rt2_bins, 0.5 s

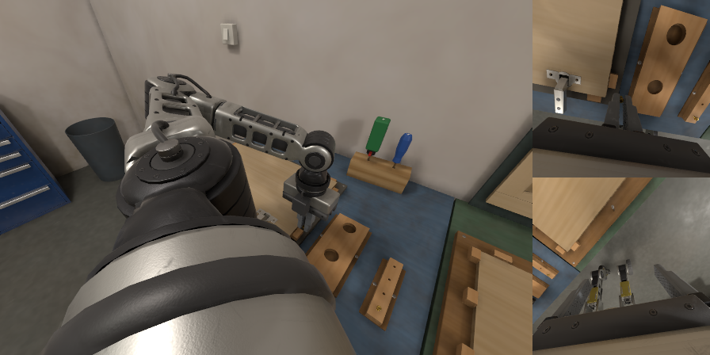R 369 -162 1049, 0 0 -100, 0 -100 0, 110. L 259 371 888, 0 0 -100, 53 -85 0, 8. Base. Head 72 39. Camera 66 82 1305, 24 74 -63, 95 -31 0

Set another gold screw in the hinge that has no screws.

0 128 128 128 128 128 128 0 80 203 126 128 128 128 255 128 128 128 128 128
